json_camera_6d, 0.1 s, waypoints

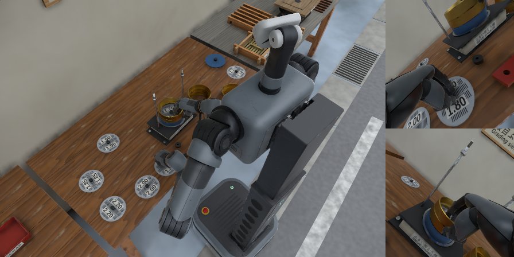R -63 -74 1450, -32 38 87, -82 -58 -4, 22, tips 17 28 123, 25 68 125, 6 63 125, -14 68 121. L -129 174 1414, 0 57 82, 70 59 -41, 10, tips 16 -34 124, 25 -59 125, 6 -62 125, -13 -55 121. Base. Camera 1274, 0 -58 -82
{"right": {"position": [-0.063, -0.074, 1.450], "rotation": [-0.481, 0.722, -0.497, -0.817, -0.575, -0.044], "gripper": 0.022, "thumb": [0.017, 0.028, 0.123], "index": [0.025, 0.068, 0.125], "middle": [0.006, 0.063, 0.125], "ring": [-0.014, 0.068, 0.121]}, "left": {"position": [-0.129, 0.174, 1.414], "rotation": [0.717, -0.574, 0.395, 0.697, 0.588, -0.411], "gripper": 0.010, "thumb": [0.016, -0.034, 0.124], "index": [0.025, -0.059, 0.125], "middle": [0.006, -0.062, 0.125], "ring": [-0.013, -0.055, 0.121]}, "base": [0.000, 0.000, 0.000]}

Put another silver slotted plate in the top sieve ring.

{"right": {"position": [-0.064, -0.074, 1.451], "rotation": [-0.482, 0.727, -0.490, -0.816, -0.575, -0.051], "gripper": 0.023, "thumb": [0.017, 0.027, 0.123], "index": [0.025, 0.067, 0.124], "middle": [0.006, 0.065, 0.125], "ring": [-0.014, 0.066, 0.121]}, "left": {"position": [-0.130, 0.176, 1.415], "rotation": [0.721, -0.569, 0.395, 0.693, 0.591, -0.413], "gripper": 0.000, "thumb": [0.019, -0.054, 0.116], "index": [0.024, -0.045, 0.120], "middle": [0.006, -0.054, 0.123], "ring": [-0.013, -0.053, 0.121]}, "base": [0.000, 0.000, 0.000]}
